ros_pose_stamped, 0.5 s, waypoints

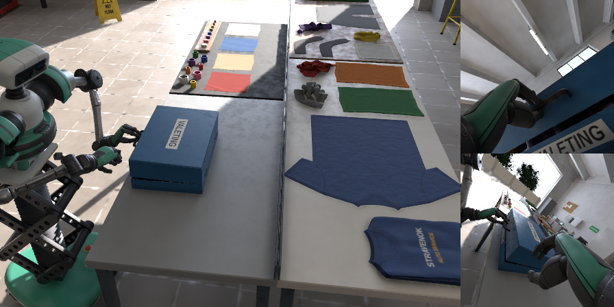R 416 -94 1012, 17 43 -88, 34 82 47, 30, tips 15 24 124, 24 69 125, 6 69 125, -10 40 66, -21 39 59. L 399 263 903, 99 1 -11, -11 -1 -99, 0, tips 15 -41 124, 23 -51 125, 7 -47 124, -10 -43 56, -22 -42 51. Base. Camera 1016 -1335 2002, -10 81 -58, 99 13 0
right_pose: {position: {x: 0.4157, y: -0.0941, z: 1.0116}, orientation: {x: 0.187, y: 0.953, z: 0.236, w: 0.043}}
right_gripper: {position: 0.0296}
right_thumb: {thumb_x: 0.0150, thumb_y: 0.0245, thumb_z: 0.1242}
right_index: {index_x: 0.0240, index_y: 0.0690, index_z: 0.1252}
right_middle: {middle_x: 0.0062, middle_y: 0.0692, middle_z: 0.1251}
right_ring: {ring_x: -0.0096, ring_y: 0.0404, ring_z: 0.0659}
right_little: {little_x: -0.0209, little_y: 0.0393, little_z: 0.0593}
left_pose: {position: {x: 0.3993, y: 0.2626, z: 0.9028}, orientation: {x: -0.531, y: 0.524, z: -0.469, w: 0.471}}
left_gripper: {position: 0.0000}
left_thumb: {thumb_x: 0.0155, thumb_y: -0.0406, thumb_z: 0.1236}
left_index: {index_x: 0.0233, index_y: -0.0509, index_z: 0.1252}
left_middle: {middle_x: 0.0069, middle_y: -0.0475, middle_z: 0.1237}
left_ring: {ring_x: -0.0100, ring_y: -0.0429, ring_z: 0.0559}
left_little: {little_x: -0.0219, little_y: -0.0420, little_z: 0.0507}
base: {forward: 0.0000, left: 0.0000, turn_left: 0.000}

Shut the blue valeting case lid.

right_pose: {position: {x: 0.4155, y: -0.0936, z: 1.0111}, orientation: {x: 0.188, y: 0.952, z: 0.238, w: 0.043}}
right_gripper: {position: 0.0299}
right_thumb: {thumb_x: 0.0152, thumb_y: 0.0247, thumb_z: 0.1244}
right_index: {index_x: 0.0231, index_y: 0.0683, index_z: 0.1249}
right_middle: {middle_x: 0.0062, middle_y: 0.0691, middle_z: 0.1252}
right_ring: {ring_x: -0.0096, ring_y: 0.0395, ring_z: 0.0652}
right_little: {little_x: -0.0207, little_y: 0.0392, little_z: 0.0593}
left_pose: {position: {x: 0.3957, y: 0.2624, z: 0.8896}, orientation: {x: -0.536, y: 0.532, z: -0.461, w: 0.466}}
left_gripper: {position: 0.0003}
left_thumb: {thumb_x: 0.0144, thumb_y: -0.0552, thumb_z: 0.1177}
left_index: {index_x: 0.0216, index_y: -0.0420, index_z: 0.1216}
left_middle: {middle_x: 0.0059, middle_y: -0.0428, middle_z: 0.1211}
left_ring: {ring_x: -0.0101, ring_y: -0.0431, ring_z: 0.0558}
left_little: {little_x: -0.0215, little_y: -0.0420, little_z: 0.0506}
